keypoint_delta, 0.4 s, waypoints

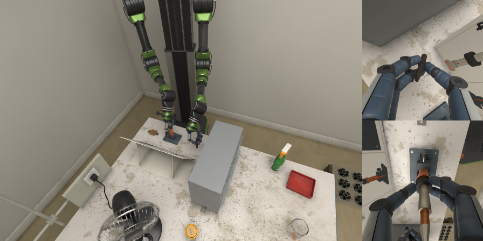R -176 997 841, 0 100 0, 31 0 95, 21, tips 0 -19 145, 12 19 146, -12 20 146. L -1 1031 719, 13 89 -43, -89 -9 -44, 0, tips 0 9 146, 12 -11 147, -12 -3 144. Base. Camera 1915, -7 74 66, 100 10 0

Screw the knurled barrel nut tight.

R497501500495501528514500476t500506498i500495499m500494498 L500500500t500494498i500512495m500500500 B500500500
